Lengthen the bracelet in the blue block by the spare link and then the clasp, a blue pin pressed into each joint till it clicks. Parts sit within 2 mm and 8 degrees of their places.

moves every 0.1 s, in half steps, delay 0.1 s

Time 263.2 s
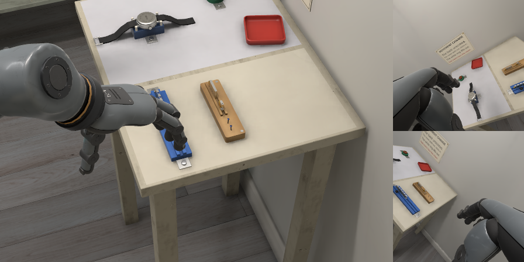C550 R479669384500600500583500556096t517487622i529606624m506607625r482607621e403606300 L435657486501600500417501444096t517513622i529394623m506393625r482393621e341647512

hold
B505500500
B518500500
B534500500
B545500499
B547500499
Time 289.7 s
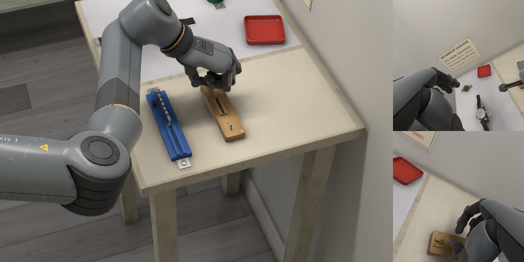C550 R509730470506600502600494499004t517532608i525561609m506544575r487540566e465678379 L456657500501600500417501444096t517513622i529394623m506393625r482393621e362647527

R498514500
hold
R500502498
hold
hold
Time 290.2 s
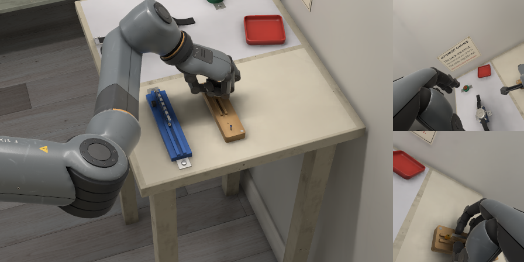C550 R509733470506600502600494498004t517532608i525561609m506544575r487540566e465679379 L456657500501600500417501444096t517513622i529394623m506393625r482393621e362647527

Rt500502500i500497500
Rt500504500i500495500
Ri500495500
Rt500504500i500495500
Rt500503500i500495500
Rt500503500i500495500
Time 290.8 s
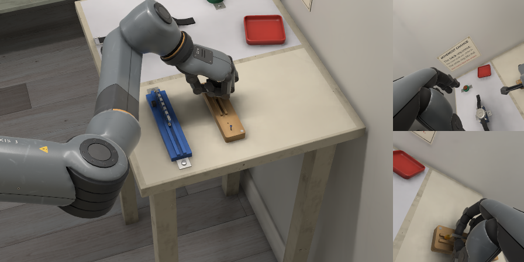C550 R509733470506600502600494498000t517536608i525554609m506544575r487540566e465679379 L456657500501600500417501444096t517513622i529394623m506393625r482393621e362647527

Rt500499500i500499500
Rt501502498i500498498m500500499r500500499
Rt501504497i500496497m500500497r500500497
hold
R500498500t501504498m500500497r500500497
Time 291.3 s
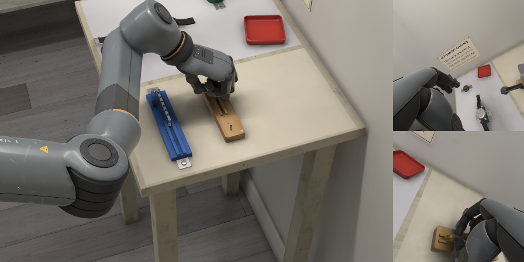C550 R509733470506600502600494498000t517537607i524553609m506544572r487540564e465679379 L456657500501600500417501444096t517513622i529394623m506393625r482393621e362647527

R498490500m500500497r500500497
R497482497m500500497r500500497
R491476486m500500497r500500497
R482472468
R469480446m500500497r500501497
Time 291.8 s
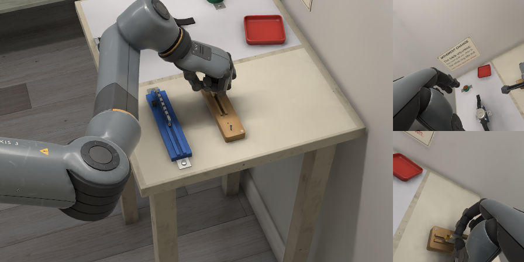C550 R507728466507600502600493498000t517537607i524553609m506544568r487540560e466678375 L456657500501600500417500444096t517513622i529394623m506393625r482393621e362647527

R458490430e506500426
R455500423e502498423
R455506425m500500497r500501499
R457512434
R462516447
